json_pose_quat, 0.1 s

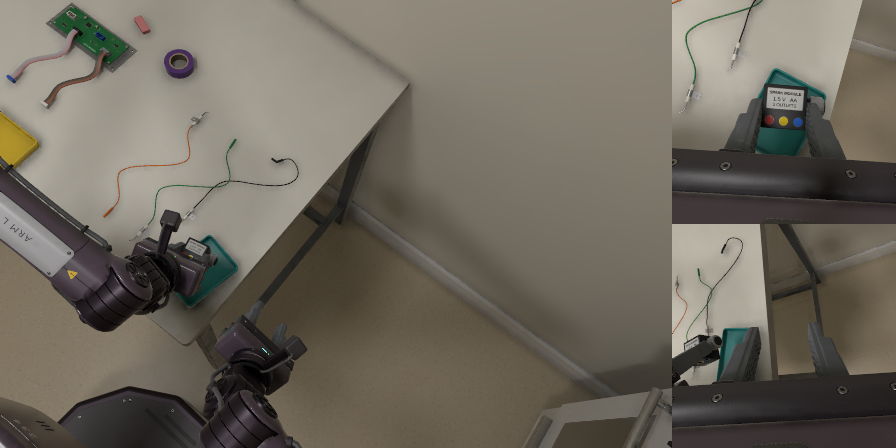R 454 -71 159, 64 32 -70, 4 -92 -38, 44. L 456 112 113, 52 14 -84, 28 -96 1, 39. Camera 307 -197 1123, 34 15 -93, 65 -75 11
{"right": {"position": [0.454, -0.071, 0.159], "rotation": [0.190, -0.920, 0.051, -0.339], "gripper": 0.044}, "left": {"position": [0.456, 0.112, 0.113], "rotation": [0.033, -0.950, -0.139, -0.277], "gripper": 0.039}}

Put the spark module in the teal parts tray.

{"right": {"position": [0.451, -0.075, 0.161], "rotation": [0.188, -0.921, 0.050, -0.337], "gripper": 0.050}, "left": {"position": [0.450, 0.108, 0.090], "rotation": [0.040, -0.950, -0.132, -0.280], "gripper": 0.030}}
